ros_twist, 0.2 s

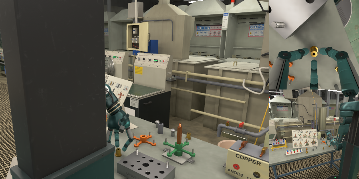R 13 -320 39, 0 1 -100, 92 39 0, 34, tips 0 -25 152, 22 13 153, -22 13 153. Base. Camera -565 269 491, 62 -75 -24, -77 -64 1

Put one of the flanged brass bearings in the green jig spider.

twist: {linear: {x: 0.001, y: 0.000, z: -0.050}, angular: {x: 0.00, y: 0.00, z: 0.00}}
gripper: {position: 0.017}
thumb: {thumb_x: 0.000, thumb_y: 0.044, thumb_z: 0.001}
index: {index_x: -0.041, index_y: -0.022, index_z: 0.000}
middle: {middle_x: 0.041, middle_y: -0.022, middle_z: 0.000}
cmd_vel: {linear: {x: 0.000, y: 0.000}, angular: {z: 0.00}}
